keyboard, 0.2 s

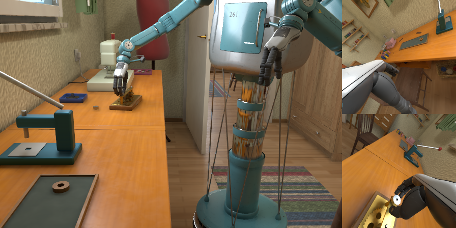R -228 328 1429, 0 100 1, -28 1 -96, 33, tips 15 23 124, 23 71 126, 6 71 125. L 279 143 836, 0 100 0, 60 0 80, 96, tips 15 12 123, 21 -106 124, 4 -106 125. Base. Camera 413, 1 29 96, 100 -2 0

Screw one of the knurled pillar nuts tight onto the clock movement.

R> q20
